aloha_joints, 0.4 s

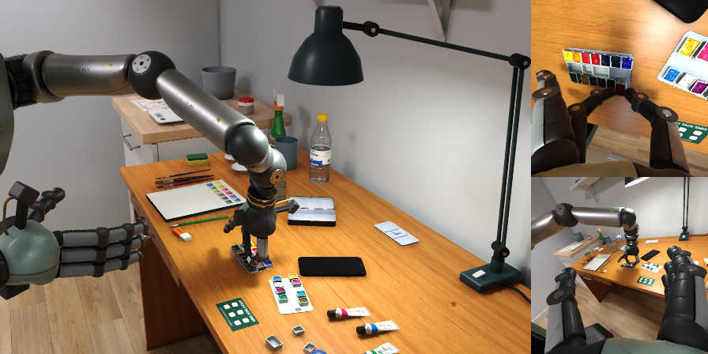R joints 39 47 -7 96 -72 36 154, 568 -179 1057, 17 98 -7, 96 -18 -23, 126, tips 0 -75 145, 23 74 147, 0 74 147, -23 74 147. L joints 100 4 -139 45 -77 41 -100, 645 222 789, -19 14 -97, 67 -70 -23, 13, tips 0 16 144, 23 -92 138, 0 -14 146, -23 -93 137. Torso joints 610. Camera 983 -681 1375, -30 87 -38, 94 33 1
[1.751, 0.070, -2.422, 0.783, -1.344, 0.716, -1.742, 0.10, 0.000, 0.016, 0.144, 0.023, -0.092, 0.138, 0.000, -0.014, 0.146, -0.023, -0.093, 0.137, 0.673, 0.818, -0.130, 1.681, -1.252, 0.626, 2.684, 1.00, 0.000, -0.075, 0.145, 0.023, 0.074, 0.147, 0.000, 0.074, 0.147, -0.023, 0.074, 0.147, 0.610]

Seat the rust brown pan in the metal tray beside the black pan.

[1.724, 0.018, -2.520, 0.721, -1.311, 0.807, -1.718, 0.00, 0.000, 0.015, 0.144, 0.023, -0.097, 0.134, 0.000, -0.011, 0.145, -0.023, -0.093, 0.137, 0.668, 0.818, -0.131, 1.682, -1.251, 0.626, 2.680, 1.00, 0.000, -0.075, 0.145, 0.023, 0.074, 0.147, 0.000, 0.074, 0.147, -0.023, 0.074, 0.147, 0.612]
